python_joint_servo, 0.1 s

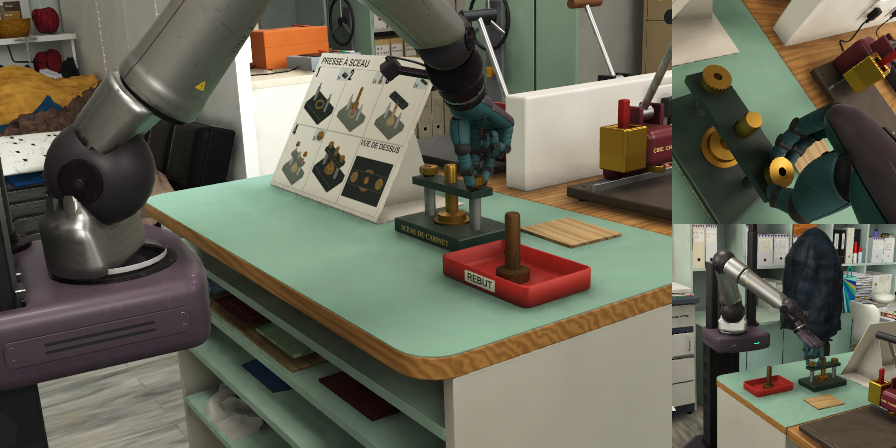R joints 31 43 54 94 -40 27 3, 612 119 107, -1 -1 -100, 85 53 -2, 21, tips 12 28 124, 24 63 125, 7 64 125, -10 40 58, -21 40 53. Torso joints 621. Camera -53 -908 382, 38 89 -27, 91 -41 -7
arm.servo_j([0.542, 0.746, 0.941, 1.640, -0.702, 0.476, 0.057])
arm.gripper.move(0.021)
arm.move_thumb(0.012, 0.028, 0.124)
arm.move_index(0.024, 0.063, 0.125)
arm.move_middle(0.007, 0.064, 0.125)
arm.move_ring(-0.010, 0.040, 0.058)
arm.move_little(-0.021, 0.040, 0.053)
torso.move(0.621)

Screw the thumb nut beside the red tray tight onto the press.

arm.servo_j([0.142, 0.543, 0.468, 1.705, -0.834, 0.411, 0.790])
arm.gripper.move(0.006)
arm.move_thumb(0.019, 0.056, 0.114)
arm.move_index(0.022, 0.052, 0.121)
arm.move_middle(0.006, 0.051, 0.119)
arm.move_ring(-0.010, 0.041, 0.058)
arm.move_little(-0.021, 0.041, 0.051)
